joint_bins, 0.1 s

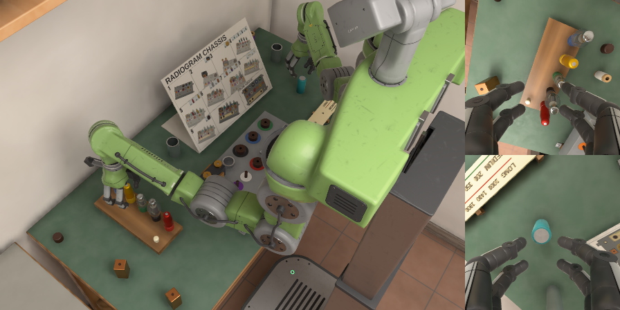R joints 42 20 29 52 136 125 39, 465 -539 95, 0 0 -100, 57 82 0, 42, tips 18 -29 146, 18 29 146, -18 29 147, -18 -29 146. L joints 10 2 66 40 127 139 -134, 551 280 185, 0 0 -100, 33 -94 0, 50, tips 18 33 147, 18 -33 147, -18 -33 147, -18 33 147. Torso joints 826. Base. Camera -115 659 1341, 35 -47 -81, -79 -61 1

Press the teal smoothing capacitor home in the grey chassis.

128 128 128 128 128 128 128 85 128 128 128 128 128 128 128 128 128 128 128 128 128 128 128 128 128 128 128 102 128 128 128 128 128 128 128 128 128 128 128 128 128 128 128 128
